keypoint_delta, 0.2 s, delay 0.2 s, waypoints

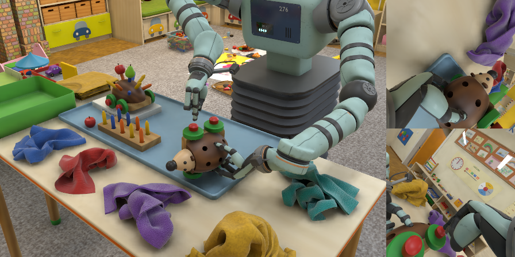R -1 424 845, -8 94 -34, -38 -35 -86, 0, tips 18 37 68, 15 39 104, 5 36 63. L 52 522 821, -80 -19 56, 16 -98 -11, 34, tips 14 -7 104, 14 -69 105, 6 -38 53. Base. Camera 609, 0 47 88, 100 1 0

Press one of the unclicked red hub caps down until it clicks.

R498512498t500500500i500501500m500500500 L500499500498516502503486498t500472495i501523497m500500500 B500500500
